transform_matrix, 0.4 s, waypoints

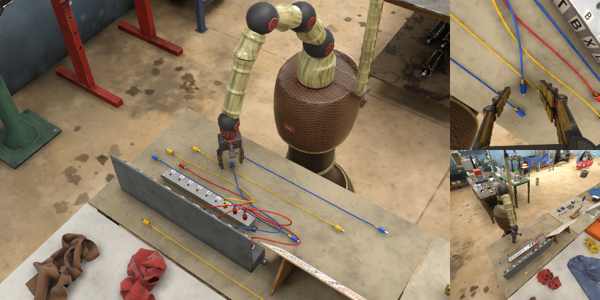R 521 -56 48, -7 -9 -99, 79 -61 -1, 69. Base. Camera 1509 977 1792, -44 -48 -76, -69 72 -6
matrix: 0.605 0.793 -0.072 0.521 0.788 -0.609 -0.085 -0.056 -0.112 -0.005 -0.994 0.048; gripper: 0.069
base: 0.000 0.000 0.000

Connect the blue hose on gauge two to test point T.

matrix: 0.605 0.794 -0.069 0.525 0.789 -0.608 -0.085 -0.051 -0.109 -0.003 -0.994 0.032
